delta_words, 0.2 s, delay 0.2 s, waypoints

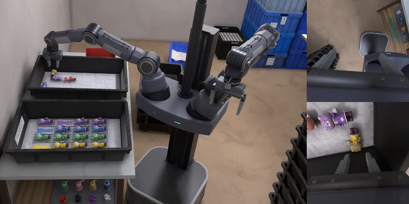R -529 1116 1848, -10 96 27, -100 -10 -2, 40. L 377 809 1119, 0 100 0, -87 0 50, 110. Base. Camera 1184, 6 59 81, 100 -9 0

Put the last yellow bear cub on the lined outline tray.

R left 1 down 3 tipaway 0 L right 0 B500500500
